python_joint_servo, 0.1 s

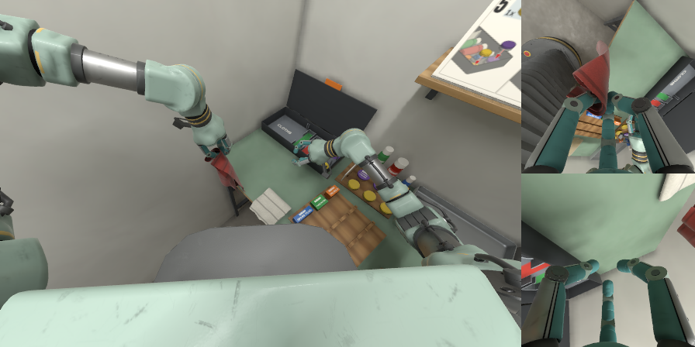R joints 28 36 -29 96 84 -78 -32, 560 -184 905, 40 53 -75, 4 80 59, 32, tips 0 -24 146, 20 12 146, -21 12 147. L joints 112 30 -122 113 111 -63 -74, 480 97 1054, 13 -16 -98, 98 18 10, 0, tips 0 6 147, 8 -7 148, -5 -2 147. Torso joints 468. Base. Head -3 56. Camera 97 -5 1492, 55 -3 -83, -5 -100 0
right.servo_j([0.495, 0.625, -0.506, 1.677, 1.473, -1.355, -0.558])
right.gripper.move(0.032)
right.move_thumb(0.000, -0.024, 0.146)
right.move_index(0.020, 0.012, 0.146)
right.move_middle(-0.021, 0.012, 0.147)
left.servo_j([1.953, 0.515, -2.124, 1.975, 1.939, -1.092, -1.291])
left.gripper.move(0.000)
left.move_thumb(0.000, 0.006, 0.147)
left.move_index(0.008, -0.007, 0.148)
left.move_middle(-0.005, -0.002, 0.147)
torso.move(0.468)
base.move(0.000, 0.000, 0.000)
head.move(-0.053, 0.979)

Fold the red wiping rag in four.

right.move_thumb(0.000, -0.024, 0.147)
right.move_index(0.021, 0.012, 0.146)
left.servo_j([1.954, 0.519, -2.132, 1.985, 1.931, -1.096, -1.283])
left.gripper.move(0.040)
left.move_thumb(0.000, -0.022, 0.127)
left.move_index(-0.027, 0.015, 0.116)
left.move_middle(0.027, 0.016, 0.116)
